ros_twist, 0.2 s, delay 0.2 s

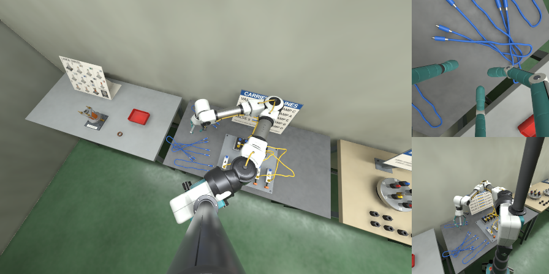R 435 -148 194, 7 23 -97, 45 86 24, 45, tips 0 -47 200, 17 10 200, -17 10 200. Base. Head -28 69. Camera 25 -35 1137, 32 -16 -93, -46 -89 0

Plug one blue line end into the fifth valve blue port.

twist: {linear: {x: -0.014, y: -0.160, z: 0.031}, angular: {x: -0.19, y: 0.19, z: -0.88}}
gripper: {position: 0.046}
thumb: {thumb_x: 0.000, thumb_y: 0.000, thumb_z: 0.000}
index: {index_x: 0.000, index_y: 0.000, index_z: 0.000}
middle: {middle_x: 0.000, middle_y: 0.000, middle_z: 0.000}
cmd_vel: {linear: {x: 0.000, y: 0.000}, angular: {z: 0.00}}
head: {pan: 0.00, tilt: 0.00}
